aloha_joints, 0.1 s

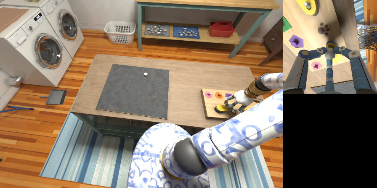R joints 60 40 18 99 -17 44 -161, 394 -354 102, 1 0 -100, -61 79 0, 23, tips 0 -18 145, 16 10 145, -19 10 146. Torso joints 543. Base. Camera 8 159 777, 52 6 -85, 12 -99 0
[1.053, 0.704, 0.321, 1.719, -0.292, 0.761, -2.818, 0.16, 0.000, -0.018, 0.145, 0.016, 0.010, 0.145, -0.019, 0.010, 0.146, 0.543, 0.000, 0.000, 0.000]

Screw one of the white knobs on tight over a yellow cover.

[1.050, 0.716, 0.316, 1.721, -0.298, 0.746, -2.814, 0.05, 0.000, -0.009, 0.141, 0.003, 0.006, 0.140, -0.003, 0.001, 0.138, 0.543, 0.000, 0.000, 0.000]
